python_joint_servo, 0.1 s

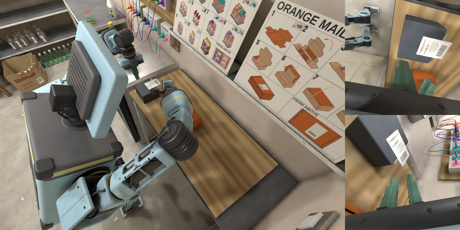R joints 151 9 -126 92 5 11 29, 556 131 1015, 22 82 -53, 25 48 84, 18. L joints 125 54 -65 110 111 -104 152, 446 234 1069, 0 -25 -97, 100 -1 0, 0. Torso joints 366. Base. Camera 235 -457 1713, 30 47 -83, 83 -55 -1
right.servo_j([2.632, 0.159, -2.207, 1.603, 0.094, 0.184, 0.513])
right.gripper.move(0.018)
left.servo_j([2.182, 0.949, -1.131, 1.927, 1.945, -1.810, 2.648])
left.gripper.move(0.000)
torso.move(0.366)
base.move(0.000, 0.000, 0.000)

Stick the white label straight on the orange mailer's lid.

right.servo_j([2.644, 0.038, -2.251, 1.417, 0.029, 0.416, 0.470])
left.servo_j([2.182, 0.949, -1.131, 1.927, 1.945, -1.809, 2.649])
